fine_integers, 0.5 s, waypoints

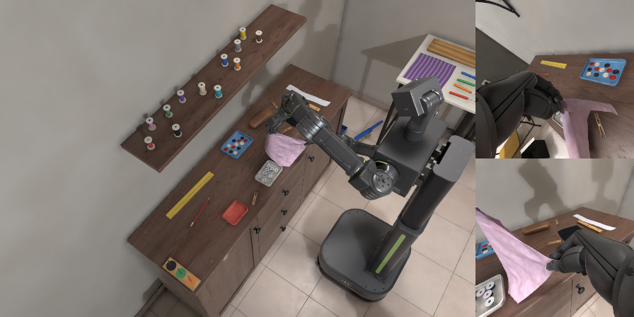R 472 -11 344, 56 46 -69, 64 -77 0, 0, tips 12 35 105, 19 41 105, 4 39 106, -9 36 47, -18 35 43. L 603 82 446, 0 0 -100, -49 -87 0, 0, tips 14 -38 102, 20 -48 104, 5 -45 103, -9 -36 47, -18 -35 43. Base. Camera -22 1014 1903, 38 -41 -83, -79 -60 -7
47180,-1054,34445,-25090,-9075,-10731,0,1176,3485,10547,1899,4091,10510,434,3904,10595,-860,3625,4710,-1850,3540,4274,60338,8240,44609,30391,-7939,-71,0,1356,-3846,10168,2032,-4751,10444,498,-4519,10346,-852,-3596,4672,-1821,-3539,4299,0,0,0

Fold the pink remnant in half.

50959,-6433,28758,-26430,-9794,-8364,0,1468,5352,9863,1768,3336,10230,412,3095,10151,-812,3501,4735,-1810,3502,4265,64459,2557,37935,28498,-13107,-18,0,1419,-4460,9919,1895,-4239,10234,488,-4280,10230,-884,-3503,4691,-1765,-3457,4290,-45,57,2
